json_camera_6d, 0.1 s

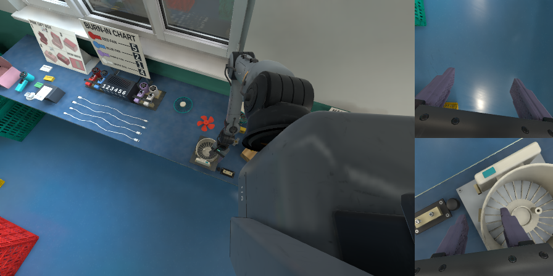R 52 122 983, -25 60 76, -78 -59 21, 55. L -192 671 616, -13 33 94, 50 -79 35, 94. Base. Head -86 69. Camera 1015, 0 -36 -93
{"right": {"position": [0.052, 0.122, 0.983], "rotation": [-0.567, 0.540, -0.622, -0.784, -0.586, 0.206], "gripper": 0.055}, "left": {"position": [-0.192, 0.671, 0.616], "rotation": [-0.854, -0.515, 0.066, 0.504, -0.791, 0.346], "gripper": 0.094}, "base": [0.000, 0.000, 0.000], "head": [-1.499, 1.200]}

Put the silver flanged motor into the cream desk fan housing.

{"right": {"position": [0.052, 0.120, 0.976], "rotation": [-0.567, 0.540, -0.622, -0.784, -0.586, 0.206], "gripper": 0.055}, "left": {"position": [-0.192, 0.670, 0.616], "rotation": [-0.854, -0.515, 0.066, 0.504, -0.791, 0.346], "gripper": 0.094}, "base": [0.000, 0.000, 0.000], "head": [-1.499, 1.200]}
